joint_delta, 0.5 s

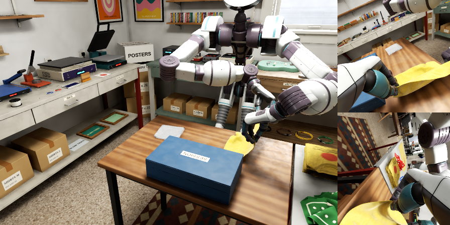R joints 97 14 -101 127 15 -74 24, 496 227 933, 68 -4 -73, 6 100 0, 0, tips 16 49 154, 26 62 154, 6 64 155. L joints 81 42 -52 79 101 -89 -57, 732 226 934, -18 0 -98, 1 100 0, 0, tips 21 -53 154, 32 -67 156, 6 -61 154. Torso joints 475. Base. Camera 1655 294 1456, -80 -42 -42, -45 89 -2

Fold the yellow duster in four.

R486484496480488497504500t508528490i503484494m500491496 L491505502491497502482500t504473489i497520492m501507496 B500500500
